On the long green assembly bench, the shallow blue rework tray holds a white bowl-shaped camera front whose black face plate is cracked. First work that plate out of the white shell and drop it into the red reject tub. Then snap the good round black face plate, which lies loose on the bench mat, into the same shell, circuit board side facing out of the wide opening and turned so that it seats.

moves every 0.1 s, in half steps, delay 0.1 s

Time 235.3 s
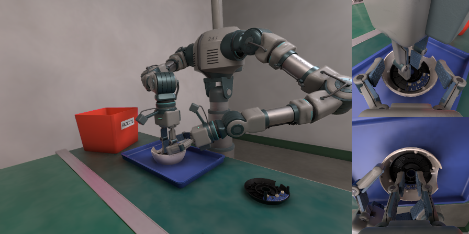C512 R491558393500600500435500576022e474498472 L492554393405530512512500599096e621520387

hold
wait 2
R499498503500500500528 L502512505
L502518505
L502522505
R501502502 L502526505
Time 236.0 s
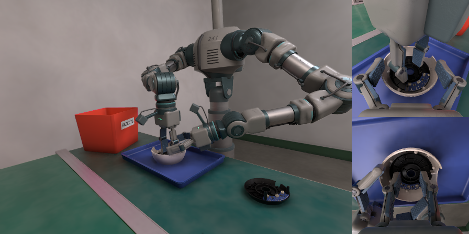C512 R491558393500600500435500576050e474498472 L492554393405529512512500599096e621519386

R500508500
R498512501
R498514501
R498512501 L502526505
R498506501
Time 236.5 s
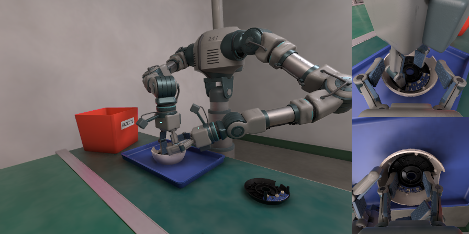C512 R491562393500600500435500576050e475499471 L492554393405528512512500599096e621519386

hold
hold
R499498503500500500460 L502532505
R499498503500500500460 L502536505
R498498501500500500460 L502538505
R499498498500500500460
